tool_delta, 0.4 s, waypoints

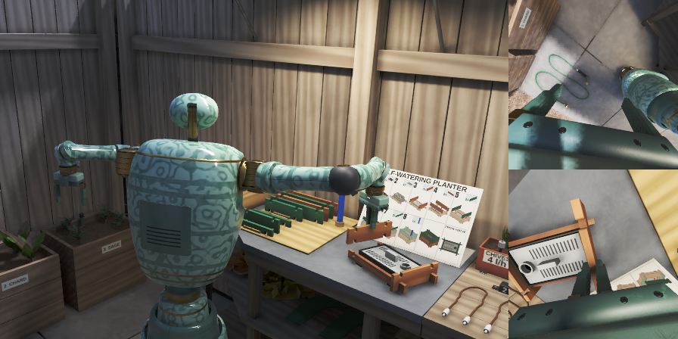R 446 682 1593, 0 100 0, -45 0 90, 11. L -736 712 1828, 0 100 0, 96 0 -27, 110. Base. Camera 813, 1 29 96, 100 -3 0

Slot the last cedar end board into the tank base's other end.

R498491516501500498489 L500500500
